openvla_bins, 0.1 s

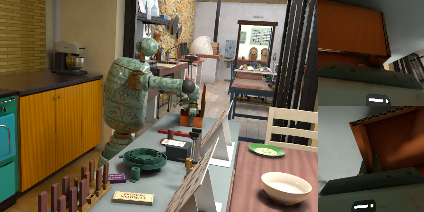R 228 128 2199, -6 98 20, 7 -20 98, 9. L 250 81 2424, 41 89 21, 12 -28 95, 12. Base. Camera 1372, 7 -98 -21

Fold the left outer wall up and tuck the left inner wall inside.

128 118 126 127 127 128 111 128 128 128 128 128 128 21 128 128 128
